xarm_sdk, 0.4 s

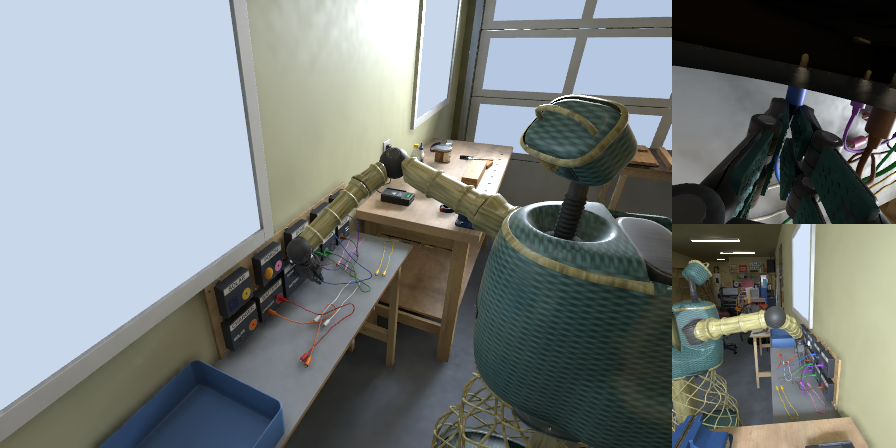R 765 -257 57, -4 -51 -86, -25 -83 50, 6. Base. Camera 325 843 942, 27 -84 -48, -96 -29 -2
arm.set_servo_cartesian([764.7, -256.7, 57.1, 149.8, -5.4, -13.9])
arm.set_gripper_position(46)
base.move(0.0, 0.0, 0.0)

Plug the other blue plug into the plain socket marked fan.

arm.set_servo_cartesian([765.4, -255.5, 56.9, 149.8, -5.3, -14.0])
arm.set_gripper_position(184)
